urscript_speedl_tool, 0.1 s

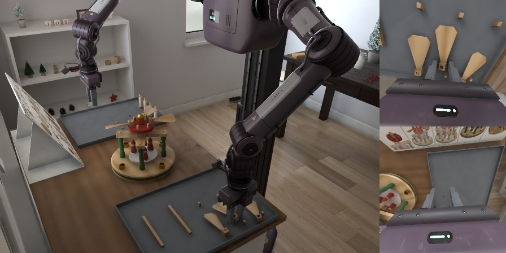R -383 577 1198, 0 100 0, -55 0 84, 34. L 151 724 719, 0 100 0, 79 0 61, 29. Base. Camera 747, 1 50 87, 100 -2 0

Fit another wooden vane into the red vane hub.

speedl(in_tool([0.000, 0.000, 0.000, 0.00, 0.00, 0.00]), a=5) # right
rq_move(176) # right
speedl(in_tool([0.000, 0.000, 0.000, -0.03, 0.02, 0.00]), a=5) # left
rq_move(255) # left
set_base([0.000, 0.000, 0.00])
